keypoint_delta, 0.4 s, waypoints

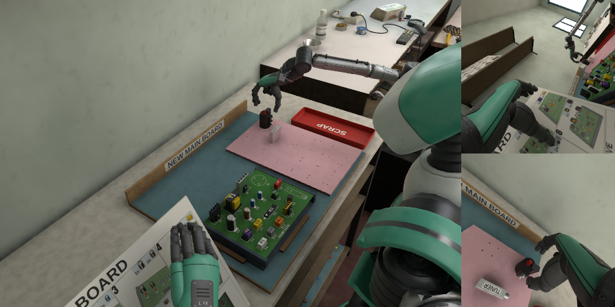R 103 654 1065, -4 100 3, -80 -5 59, 59, tips 15 10 124, 24 84 125, 6 84 125, -10 40 67, -22 39 59. L -89 546 367, -39 59 71, -18 71 -68, 96, tips 15 12 123, 21 -106 124, 4 -106 125, -13 -107 122, -28 -104 102. Base. Camera 765, -2 63 78, 100 3 0

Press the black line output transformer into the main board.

R500511499492499506509500494t501511500i500495500m500495500r500500498l501500499 L500500500 B500500500
